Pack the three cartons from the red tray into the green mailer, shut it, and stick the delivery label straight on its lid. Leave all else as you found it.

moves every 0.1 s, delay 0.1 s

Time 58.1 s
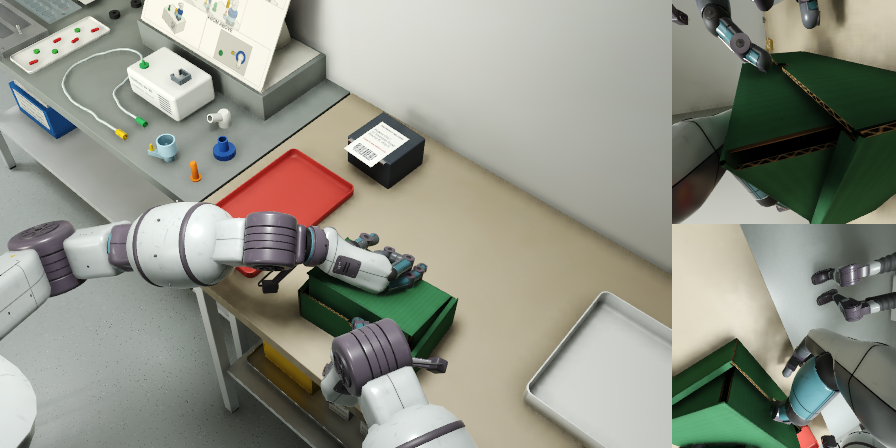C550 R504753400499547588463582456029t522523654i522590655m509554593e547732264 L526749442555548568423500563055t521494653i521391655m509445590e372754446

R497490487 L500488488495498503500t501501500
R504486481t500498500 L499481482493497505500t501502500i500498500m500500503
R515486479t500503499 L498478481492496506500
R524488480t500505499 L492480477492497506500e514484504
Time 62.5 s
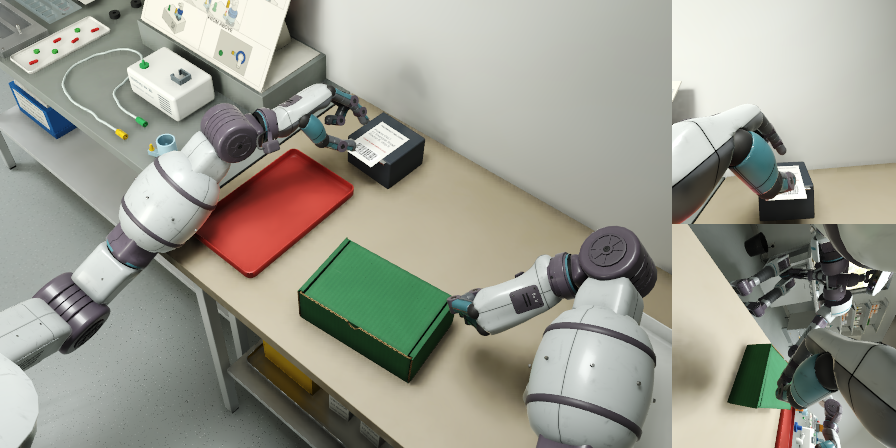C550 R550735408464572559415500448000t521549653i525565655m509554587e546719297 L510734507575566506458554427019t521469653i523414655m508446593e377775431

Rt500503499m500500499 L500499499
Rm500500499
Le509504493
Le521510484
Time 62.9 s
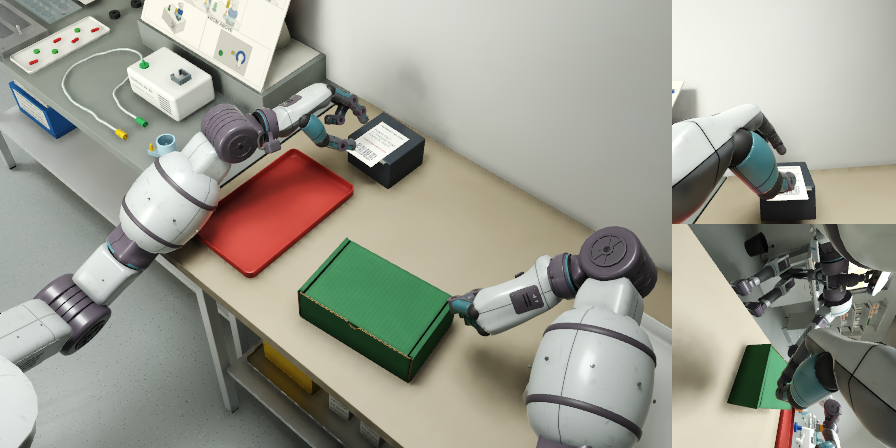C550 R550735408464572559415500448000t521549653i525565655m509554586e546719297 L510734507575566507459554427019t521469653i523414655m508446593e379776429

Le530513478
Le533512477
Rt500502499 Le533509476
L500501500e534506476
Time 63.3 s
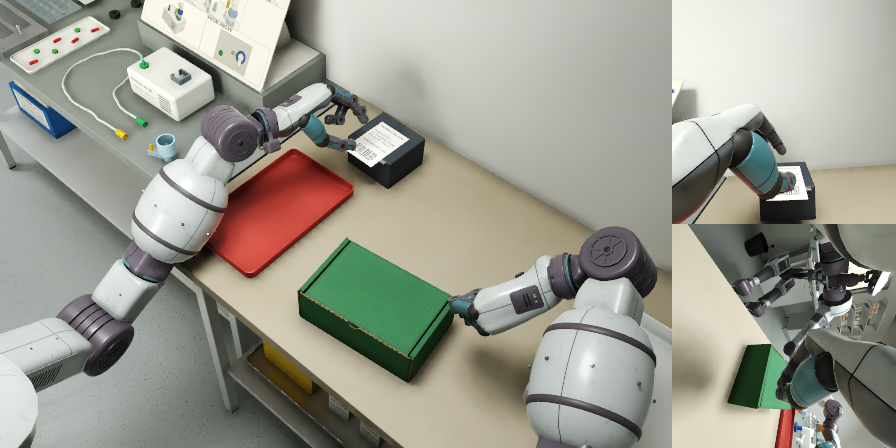C550 R550735408464572559415500448000t521549653i525565655m509554586e546719297 L510734507575566507459555427019t521469653i523414655m508446593e389780422

Le535504475
R500500500 Le535502476
Le535499476
L500501500e535496476
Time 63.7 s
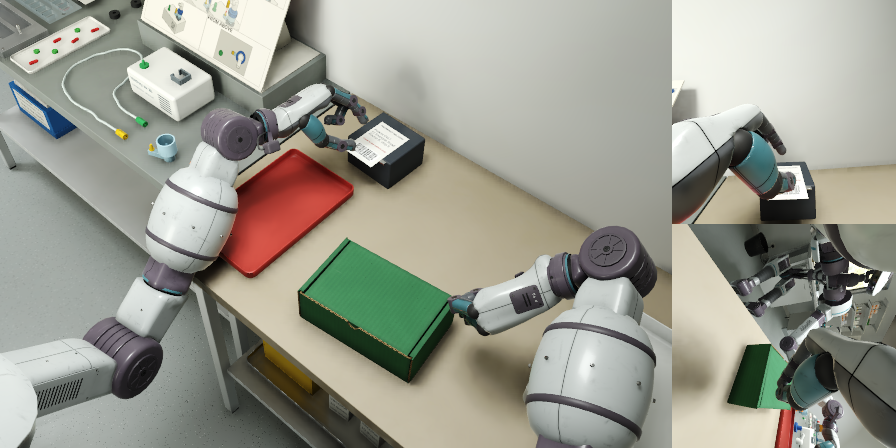C550 R550735408464572559415500448000t521548653i525565655m509554586e546719297 L510734507575566507459555427019t521469653i523414655m508446593e407782409

Le535493477
Le535491478
L501500500e535489479
Le534486479
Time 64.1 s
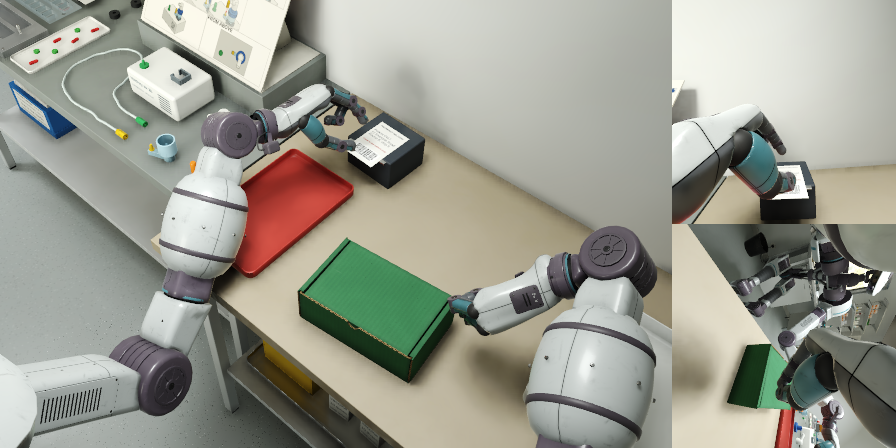C550 R550735408464572559415500448000t521548653i525565655m509554586e546719297 L510734507575566507459555427019t521469653i523414655m508446593e418780401

Le533484480
L500500500e532482481
Le530480481
Le529478482
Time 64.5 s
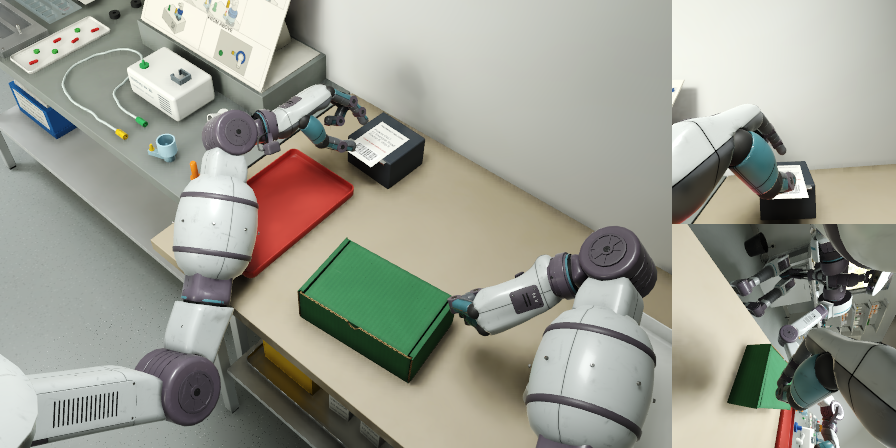C550 R550735408464572559415500448000t521548653i525565655m509554586e546719297 L510734507575566508459555427019t521469653i523414655m508446593e436771391

L500500499e528476484
Le526476485
L501500499
hold
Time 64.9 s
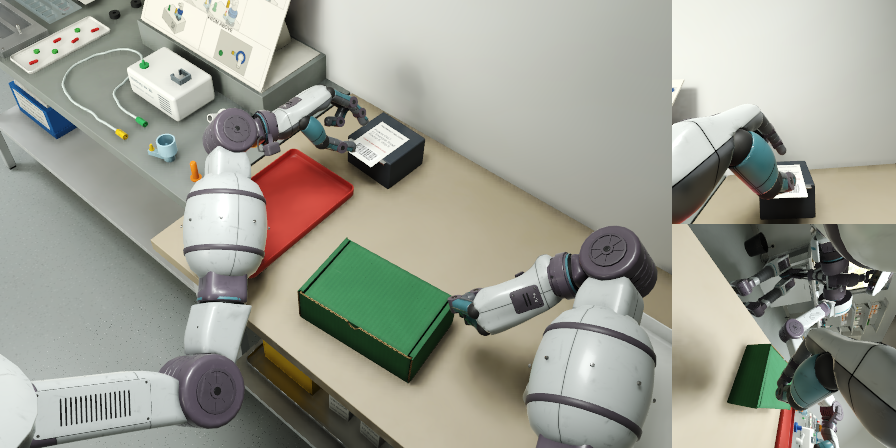C550 R550735408464572559415500448000t521548653i525565655m509554586e546719297 L510734506575566508459555427019t521469653i523414655m508446593e445762385

hold
Ri500498499 L500500501499500500500
hold
hold
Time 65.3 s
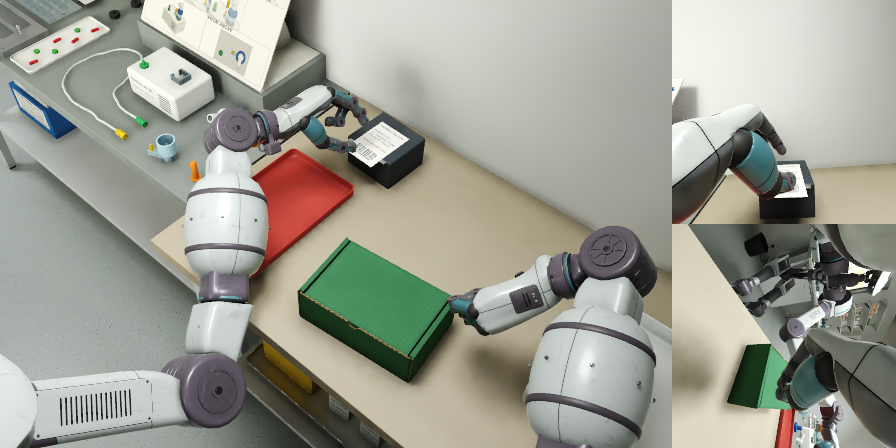C550 R550735408464572559415500448000t521548653i525565655m509554586e546719297 L510734507575566507459555427019t521469653i523414655m508446593e445762385

L499499500e493508504
Le481519511
L499500501e472525516
Le468525519
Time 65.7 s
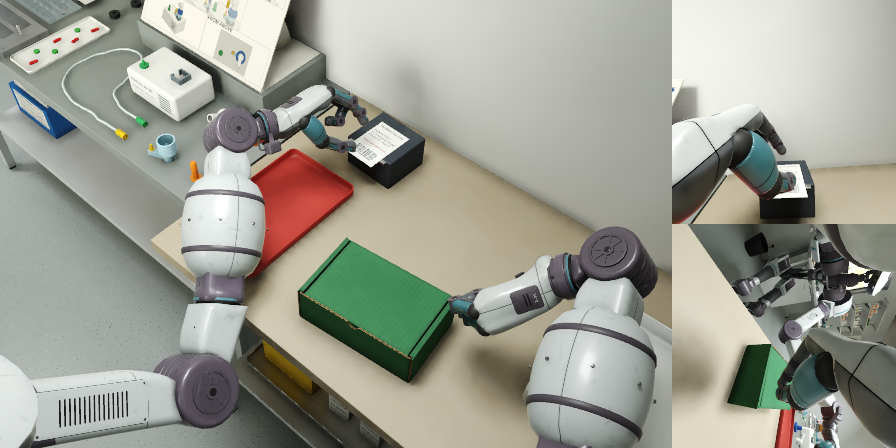C550 R550735408464572559415500448000t521549653i525565655m509554586e546719297 L510734507575566507459554427019t521469653i523414655m508446593e442766387

Le466524520
L500500500e465521521
Le464518522
Le463515523
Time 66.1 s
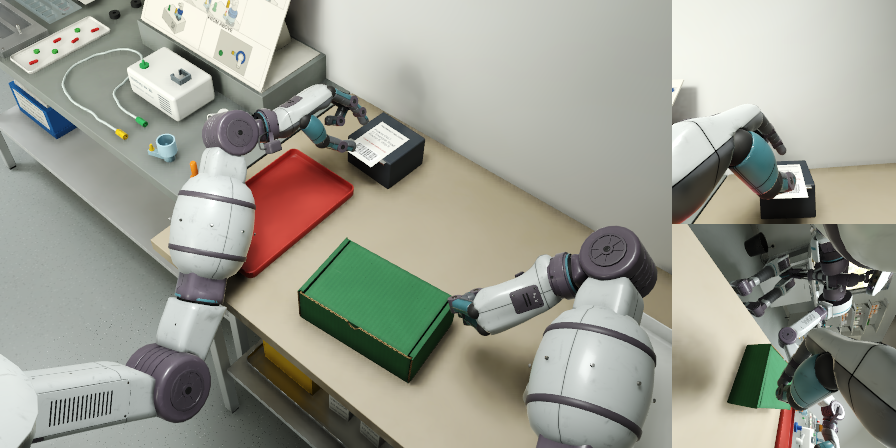C550 R550735408464572559415500448000t521549653i525565655m509554586e546719297 L510734507574567508459554427019t521469653i523414655m508446593e424777398

L500500500e462513524
Ri501497499 L500499501501500499500e462510525
Le461507525
L499499500e461503526
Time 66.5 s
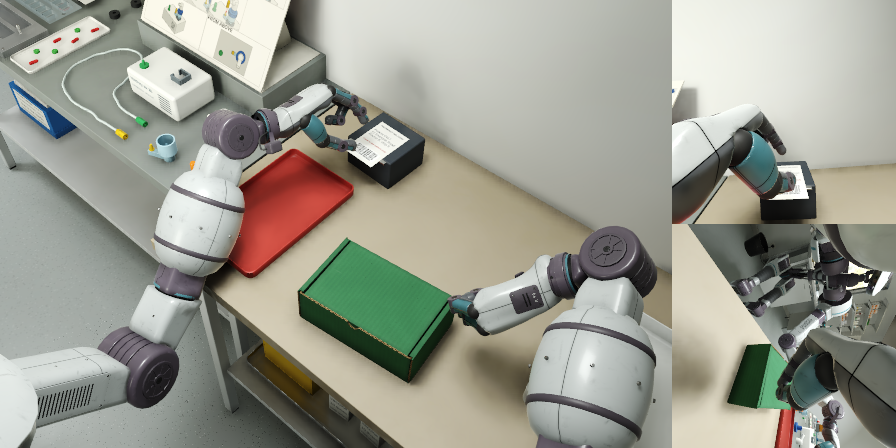C550 R550735408464572559415500448000t521549653i526565655m509554586e546719297 L510734507574567508459555427019t521469653i523414655m508446593e407782409

Le461500526
L500499500e462497526
Le462494526
Le463491526
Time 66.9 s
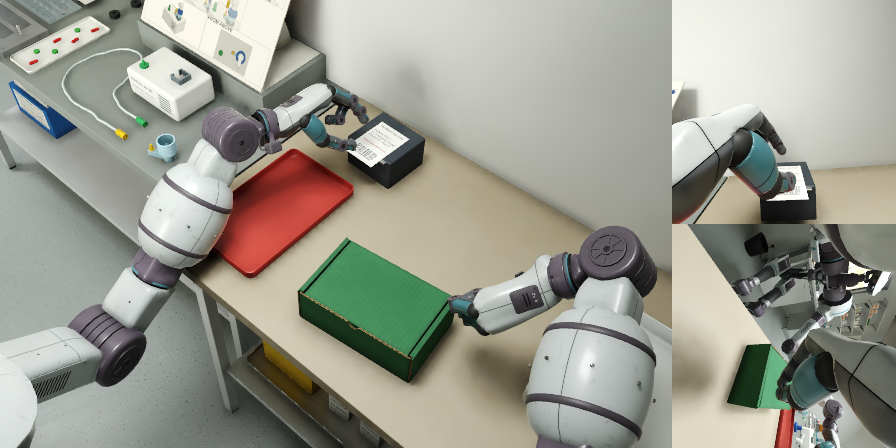C550 R550735408464572559415500448000t521549653i526565655m509554586e546719297 L510734507574566508459555427019t521469653i523414655m508446593e395781417

L499499500e464488526
Le465485526
L500498500e466482525
Le468480524
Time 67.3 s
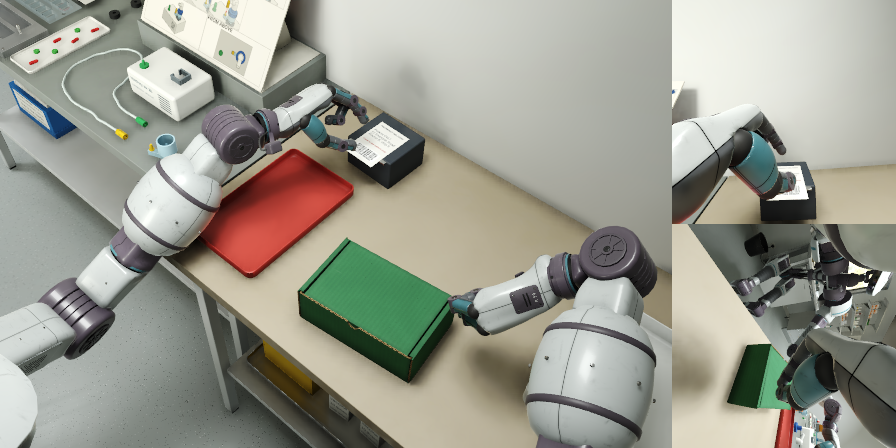C550 R550735408464572559415500448000t521549653i526565655m509554586e546719297 L510734507574566508459555427019t521469653i523414655m508446593e376774431

Le470478523
Le472476522
L500498500e474474521
Le476473520
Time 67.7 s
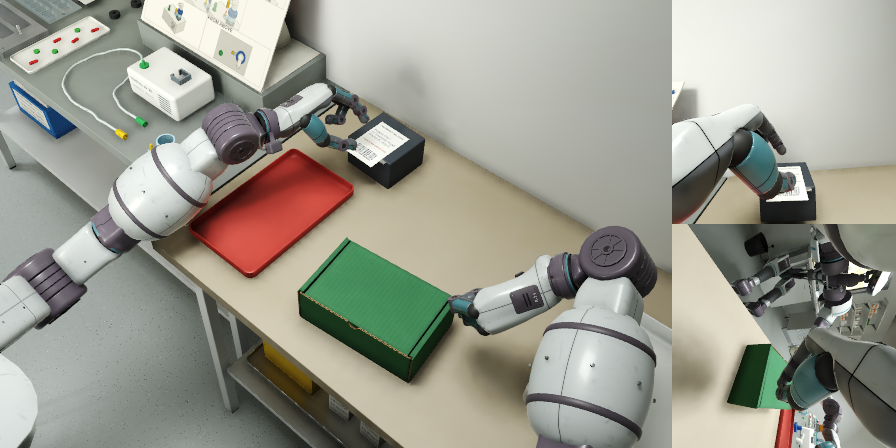C550 R550735408464572559415500448000t521549653i526565655m509554586e546719297 L510734507574566508459555427019t521469653i523414655m508446593e367767439

Le478472518
Le479472517
Le481471516
Le483471515
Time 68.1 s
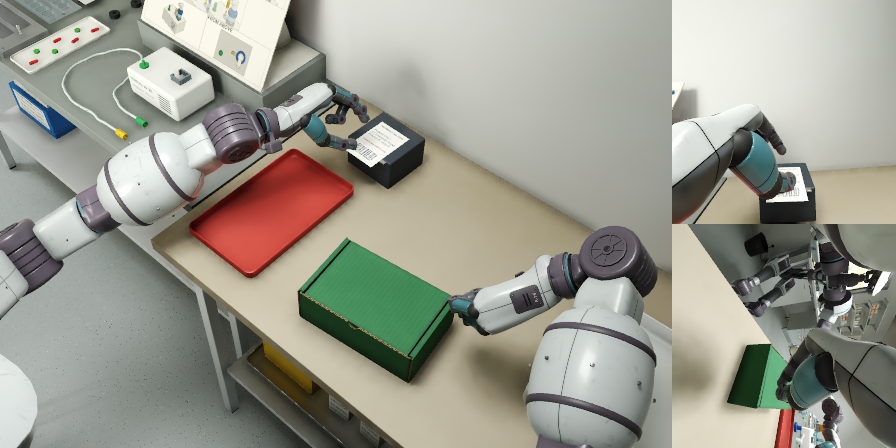C550 R550735408464572559415500448000t521549653i526565655m509554586e546719297 L510735507574566508459555427019t521469653i523414655m508446593e356753448

Le485470513
L500499499500501500500e487471512
Le489472510
L500500500
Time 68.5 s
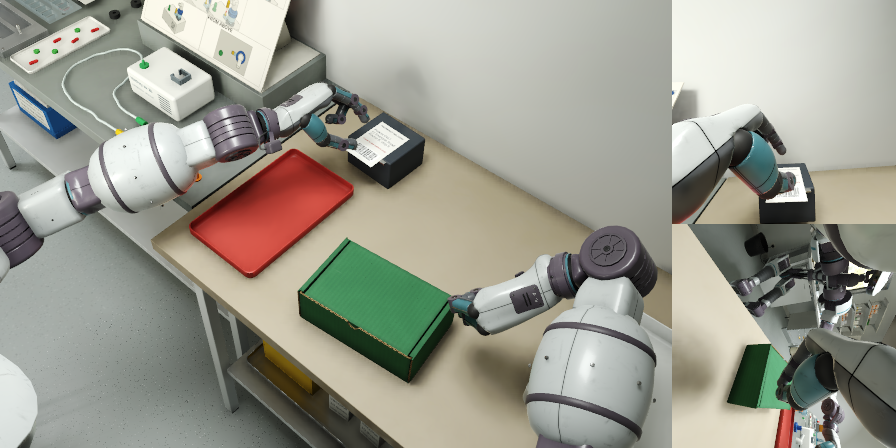C550 R550735408464572559415500448000t521549653i526565655m509554586e546719297 L510734507575566508459555427019t521469653i523414655m508446593e350741453

Le498492503
L500502500
hold
hold
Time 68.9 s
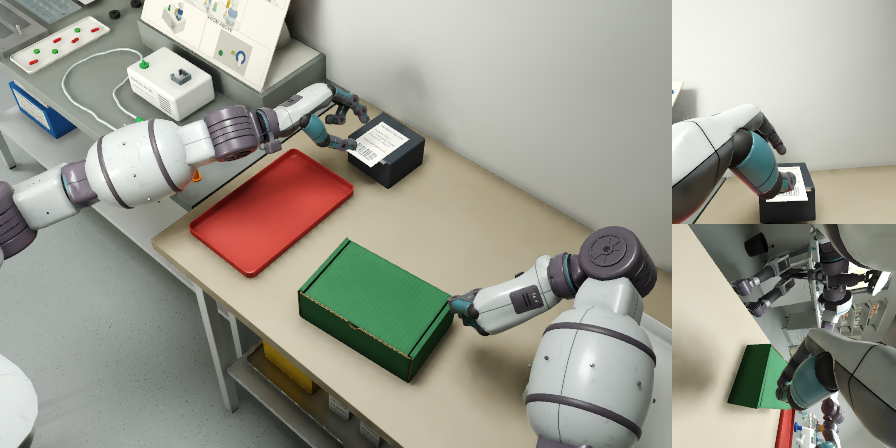C550 R550735408464572559415500448000t521549653i526565655m509554586e546719297 L510734507575566508459555427019t521469653i523414655m508446593e350739454

L500510500
L499522500
L499528500
L500526501
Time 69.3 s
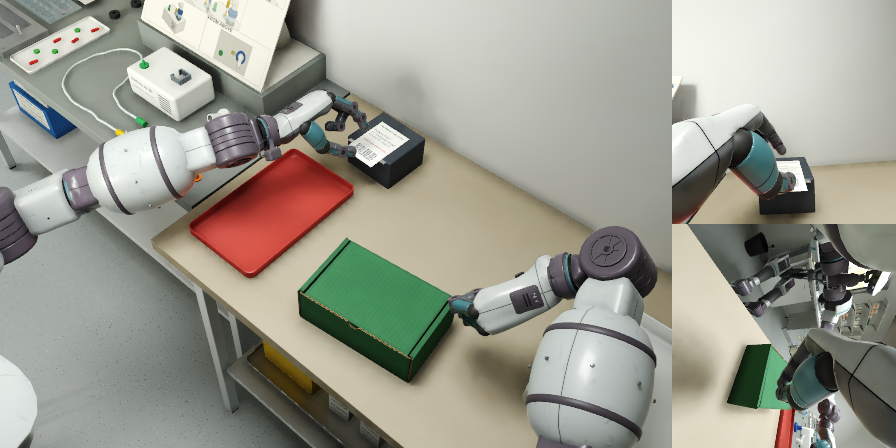C550 R550735408464572559415500448000t521549653i526565655m509554586e546719297 L509740507575566508459555427019t521469653i523414655m508446593e349741453

L501520501
L502515502
L505509505
L507504507e507496502
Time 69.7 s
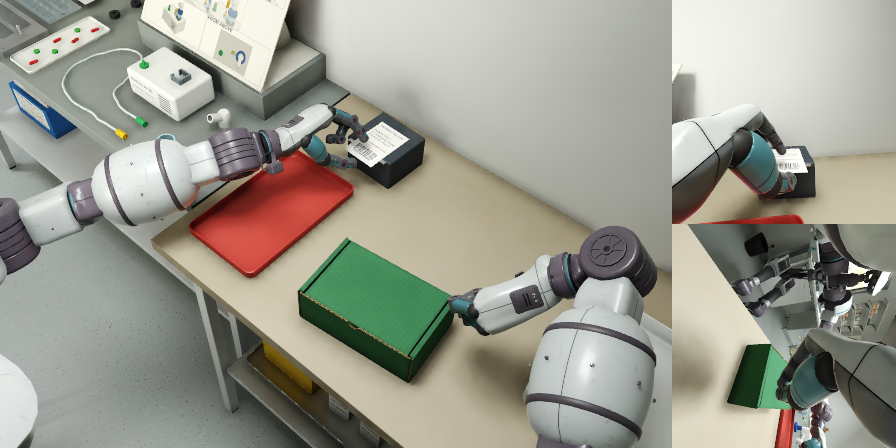C550 R550735408464572559415500448000t521549653i526565655m509554586e546719297 L510749508575566508459555427019t521469653i523414655m508446593e350746451

L505500505
hold
hold
Lt500499500i500502500
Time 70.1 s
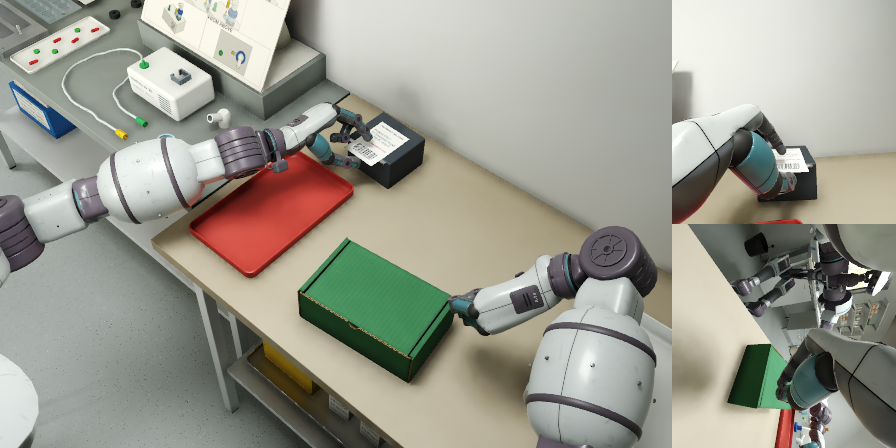C550 R550735408464572559415500448000t521549653i526565655m509554586e546719297 L512749509575566508459555427019t521470653i523414655m508446593e352745452

Lt500496500i501505500
hold
Lt500496500i501505500
Lt500497500i500505500
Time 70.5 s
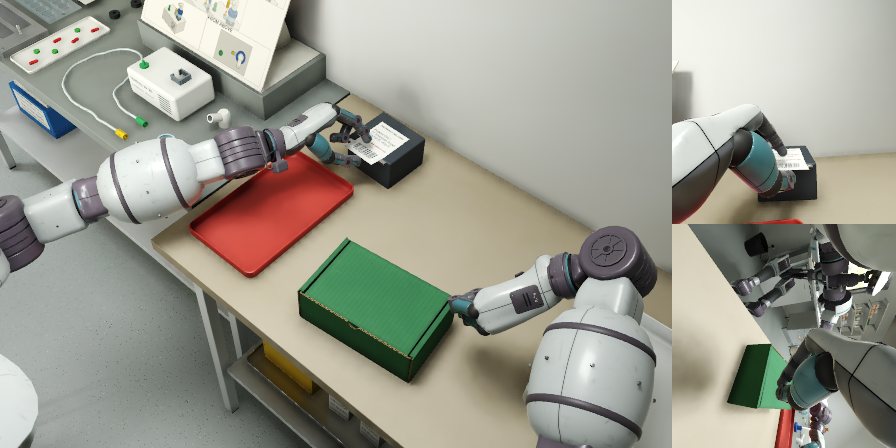C550 R550735408464572559415500448000t521549653i526565655m509554586e546719297 L512749509575566508459555427013t522466653i524419655m508446593e352745452

Lt500497500i500505500
Lt500497500i500505500
Lt500497500i501505500
Lt500497500i501505500
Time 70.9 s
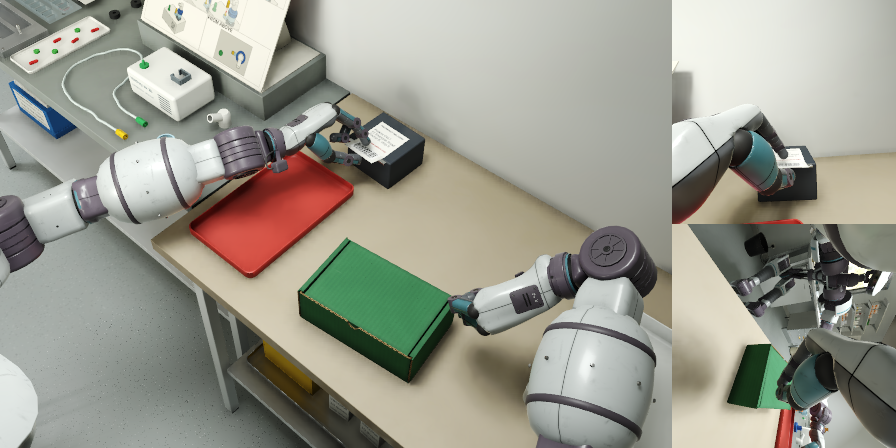C550 R550735408464572559415500448000t521549653i526565655m509554586e546719297 L512749509575566508459555427007t522463653i524425655m508446593e352745452

Lt500496500i501505500
Li500505500
Lt499496500i500505500
Lt499496500i500505500
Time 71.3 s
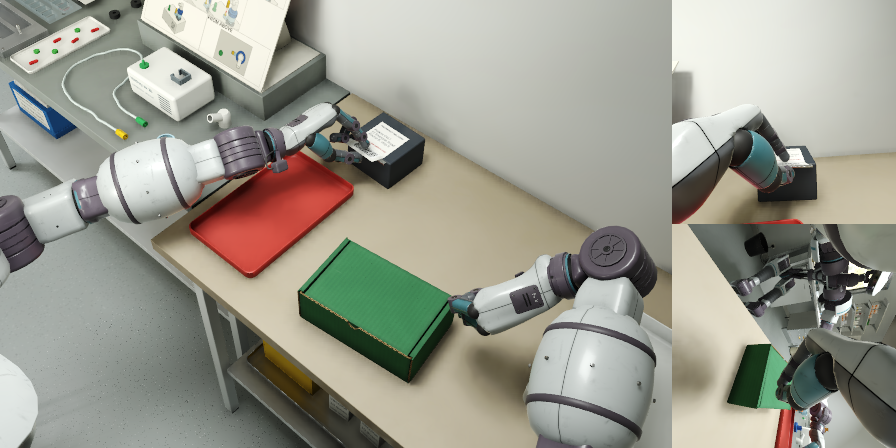C550 R550735408464572559415500448000t521549653i526565655m509554586e546719297 L512749509575566508459555427000t522458653i524431655m508446593e352745452

Lt500496500i501504500
Lt500496500
Lt501500500
Lt500497499i500506498m500500499
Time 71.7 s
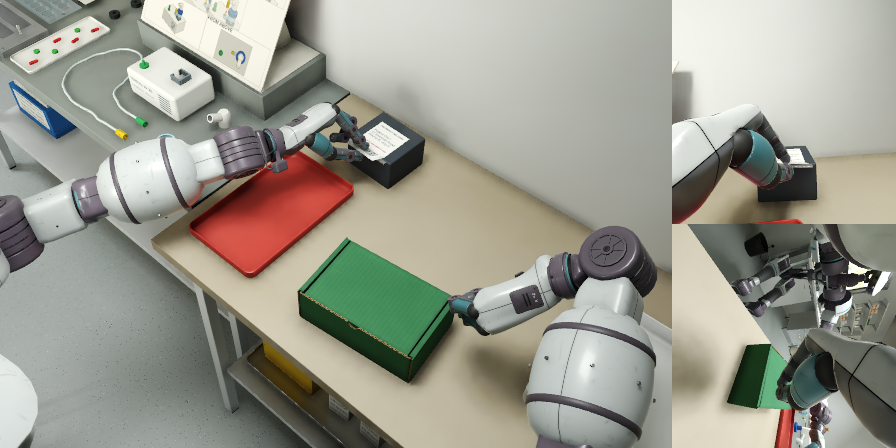C550 R550735408464572559415500448000t521549653i526565655m509554586e546719297 L512748509575566508459555427000t521455653i525434656m508446593e352745452

Lt501494498i501509497m500501496
Lt500492498
Lt501492498i502509497m500500496
Lm501500496
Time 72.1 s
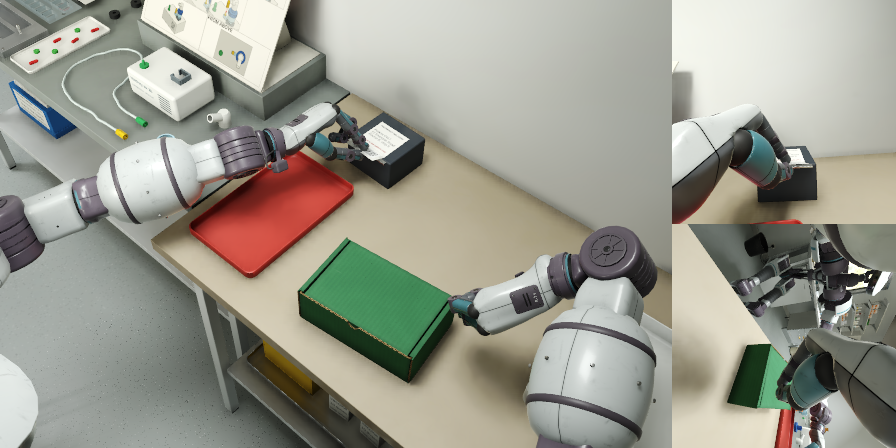C550 R550735408464572559415500448000t521549653i526565655m509554586e546719297 L512748509575566508459555427000t521454653i525435655m508446589e352745452

Lm501500496
Lt501492498i501510497m500500496
L500499500m500500496
L501490501m500500496
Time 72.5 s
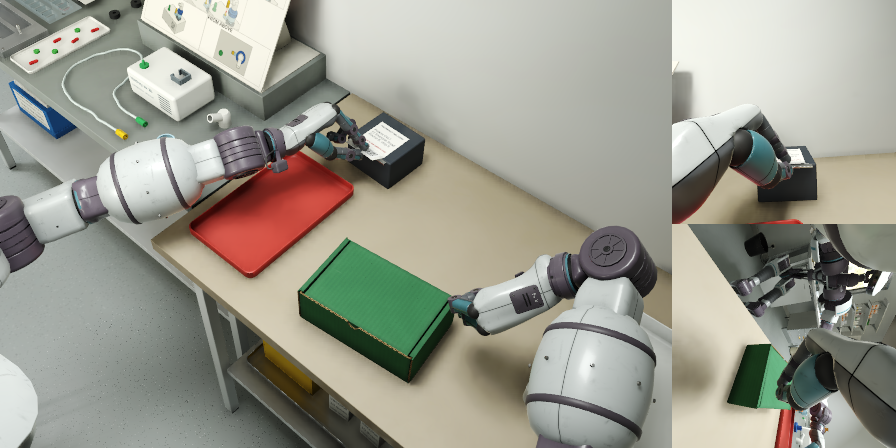C550 R550735408464572559415500448000t521549653i526565655m509554586e546719297 L512748509575566508459555427000t521454653i525435655m509446584e352745452

L502480502
L502473501m500499497
L501470500
L500467499t501496499i501505499m500499498
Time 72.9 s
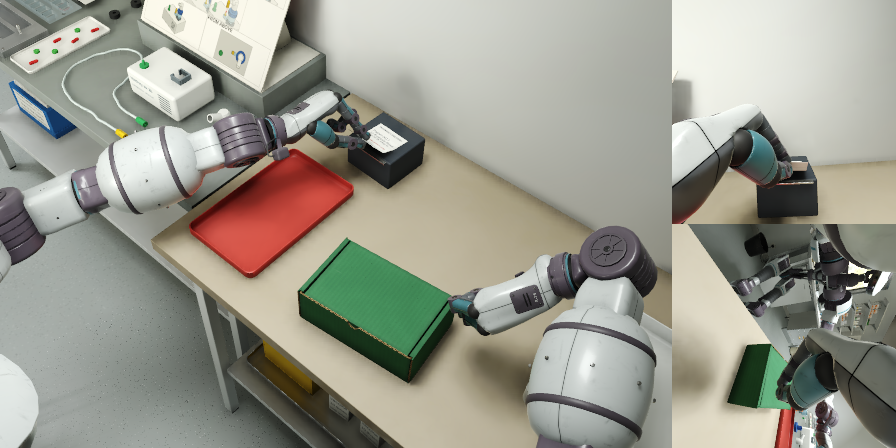C550 R550735408464572559415500448000t521549653i526565655m509554586e546719297 L513740510575566508459555427000t521453653i525437655m509445580e353741453

L499466497t500499499i500502499m500499500e499481506
L499470490m500500502e498486504
L499474480501499499500t501497499m500500503e498497501
L501485465502498498500m500501503e498510497
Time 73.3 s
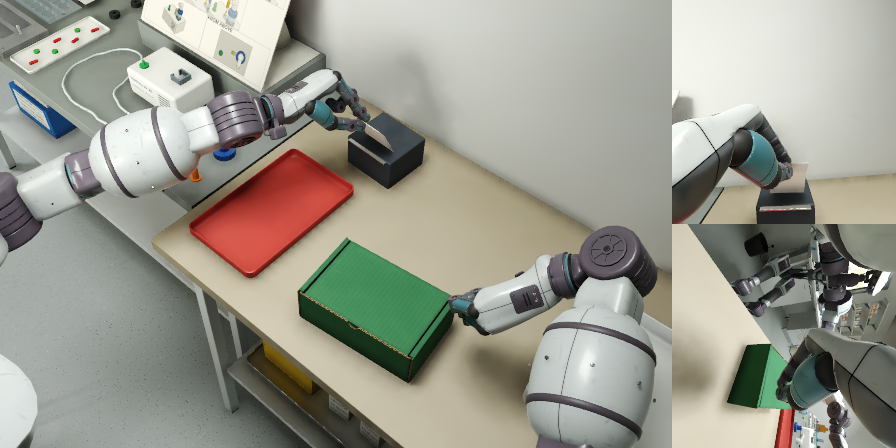C550 R550735408464572559415500448000t521549653i526565655m509554586e546719297 L512726507575566508459555427000t521455653i526439654m509445580e353735455

L503494453502497498500t501494499
L504500447503496498500t501493498m500500501
L505501444503496497500t501492498i500501500m500499499
L505502443503497497500i500502499m500499498e510527489
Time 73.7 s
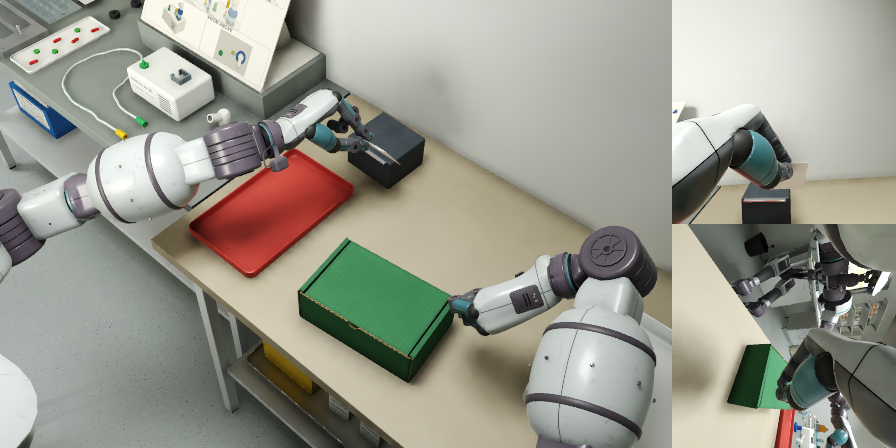C550 R550735408464572559415500448000t521549653i526565655m509554586e546719297 L513723487576563514465559427000t521455653i526439654m509445583e353742453

L505502443503497497500t502491498i501504499m500499497e512524489
L505502443503496498500t502491497i501506498e516524488
L506501443503496498500i501505498m500500498e520524487
L506501443503497497500e522524486
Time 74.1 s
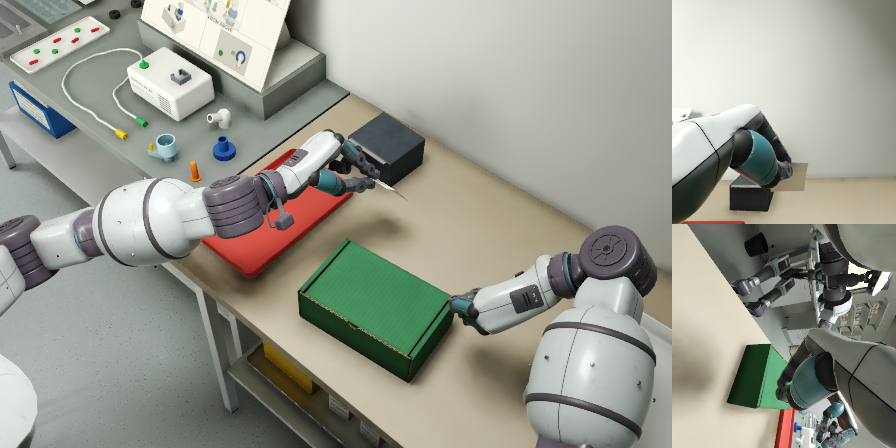C550 R550735408464572559415500448000t521549653i526565655m509554586e546719297 L515723463578559521471564428000t522454653i526438654m509444580e358754448

L505503443503497497500e524523484
L504504443503497498500e526523483
L503505443503497498500e526522482
L500508447504498497500e520522482
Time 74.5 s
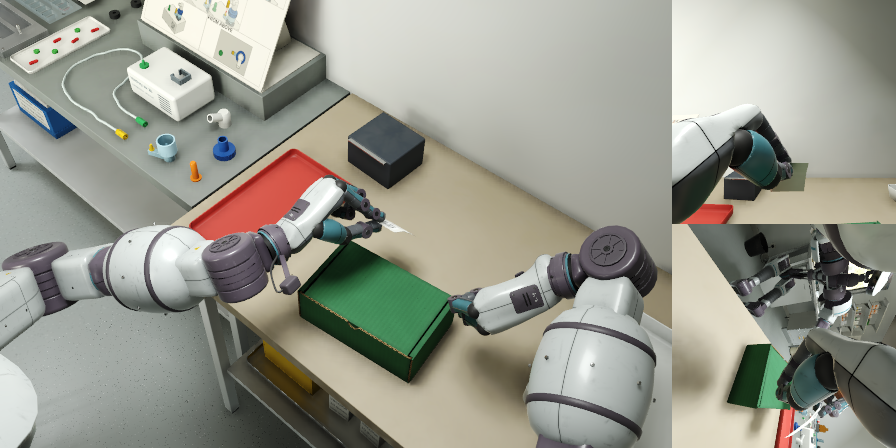C550 R550735408464572559415500448000t521549653i526565655m509554586e546719297 L516724439579555527477568430000t522455653i526439654m509444579e367763441

L498511454504499497500e512521482
L497517468503500498500e503518485
L496521481502500499500e496515489
L495523488e492513491
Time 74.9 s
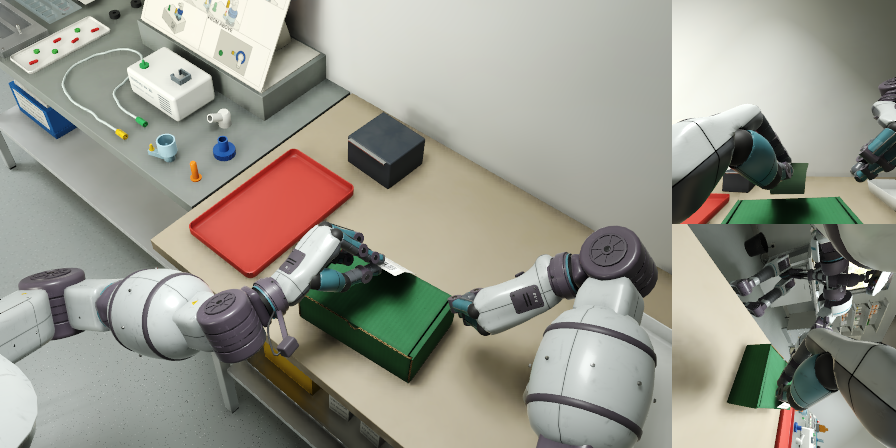C550 R550735408464572559415500448000t521549653i526565655m509554586e546719297 L515729422581550531481572433000t522455653i526439654m509444579e372772434

L494521490e491511492
L494518491e491510493
L494517492e491509493
L495517492i500503499e491508494
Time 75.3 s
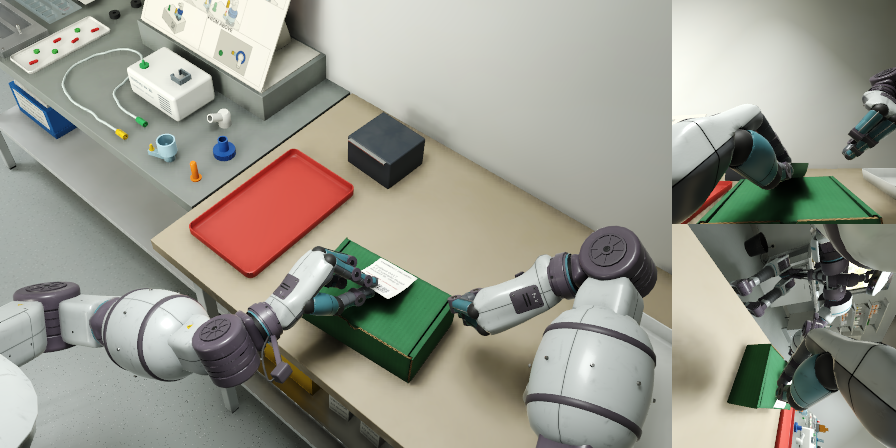C550 R550735408464572559415500448000t521549653i526565655m509554586e546719297 L512737417581550532481572434000t522455653i526439654m509444579e369778430

L495516493
L497510496
hold
hold
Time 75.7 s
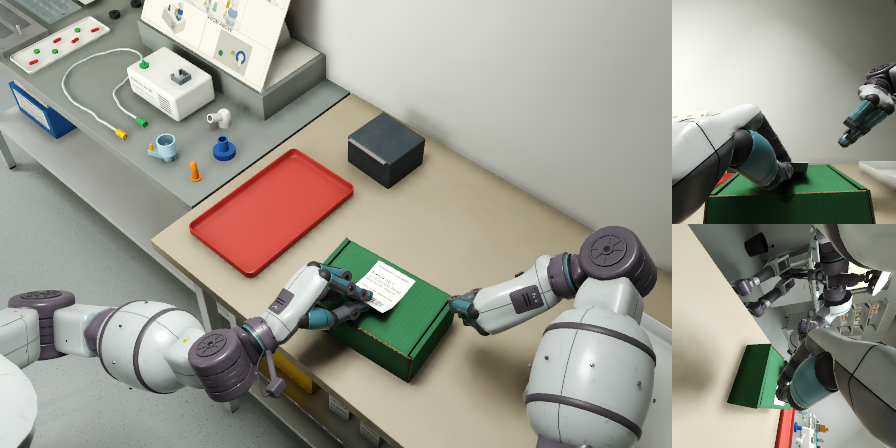C550 R550735408464572559415500448000t521549653i526565655m509554586e546719297 L510743415581550532481572434000t522454653i526439654m509444579e365781428

hold
R486504513498500503500
R473507526496499506500 Lt502493498i500501500
R467510533494499507500e489506532 Lt501496499i500499500m500500501
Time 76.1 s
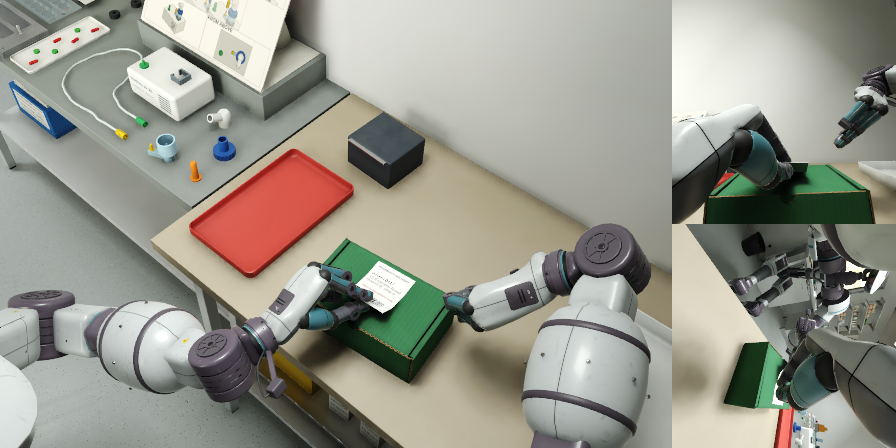C550 R546736412461572558415496448000t521549653i526565655m509554586e546720299 L510742415581550532481572434000t521454653i526439654m509444579e365781428

R467509532494499507500e488504531 Lm500501503
R467508530495499507500e487505531
R469509529495500507500e486507530 Lm500500503
R476513522496500505500e489508522
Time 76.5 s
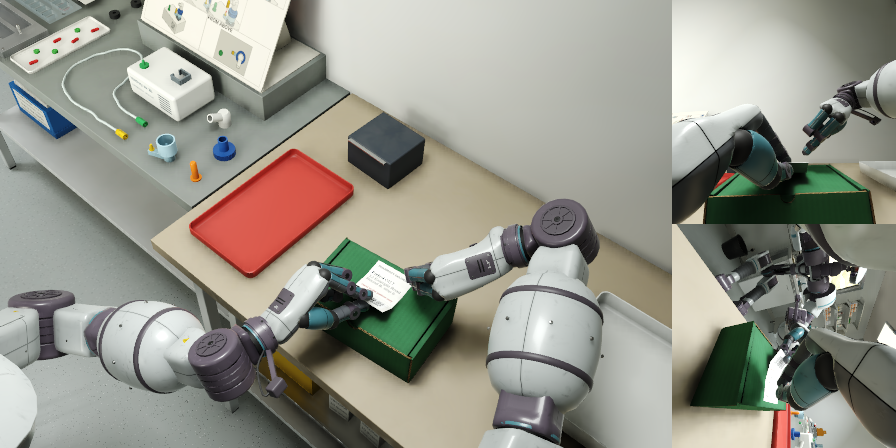C550 R530740426452572550417481448000t521549653i526565655m509554586e539723317 L510743415581550532481572434000t521455653i526439654m509445582e365781428

R484515514498500503500
R493514506
R497511502
R499509500
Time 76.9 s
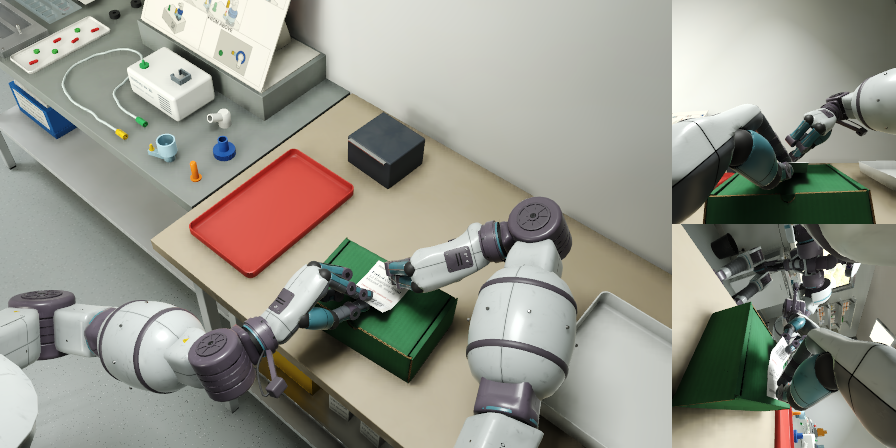C550 R526745430450572549418478448000t521549653i526565655m509554586e537725320 L510743415581550532481572434000t522455653i526439654m509445583e365781428

R500509500
R500508500t502505498i501494498
Rt503507498i501490497m500501497
Rm500500496
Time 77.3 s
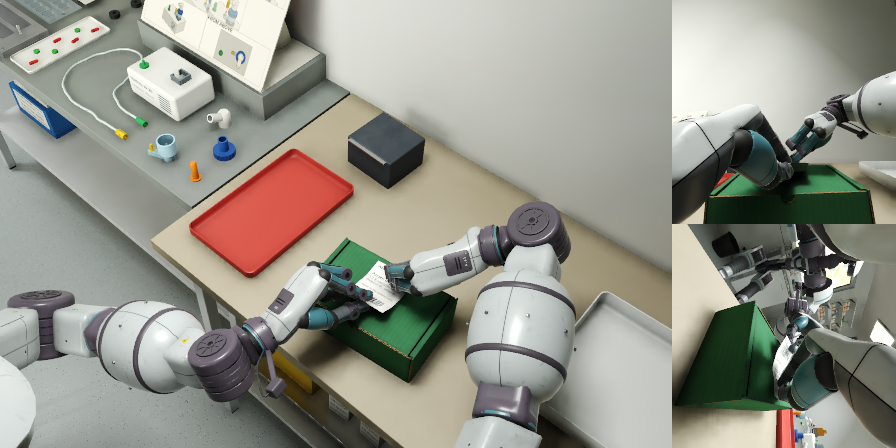C550 R525747430450571549417478448000t518550652i525565655m509554585e536727320 L510743415581550532481572434000t521455653i526439654m509445583e365781428

Rt504507498
Rm500500497 Lt501497499m500500501
Rt505508499i502490497m500501497 L501500502497500502500t500499500
L502499503494500504500t500501500m500500499
